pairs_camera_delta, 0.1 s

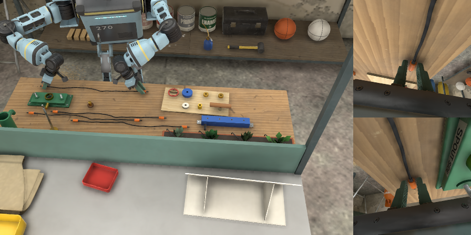R -725 -178 1954, -49 52 70, -7 77 -63, 21. L -185 -149 1923, 50 59 64, 8 -76 64, 21. Base. Camera 1398, -1 -64 -77

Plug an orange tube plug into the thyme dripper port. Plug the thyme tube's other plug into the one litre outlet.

R: position x=+0 y=+0 z=+0 rotation rx=+0.0 ry=+0.1 rz=+0.0 grip=-21 | L: position x=+0 y=+0 z=+0 rotation rx=+0.0 ry=-0.1 rz=+0.0 grip=-21
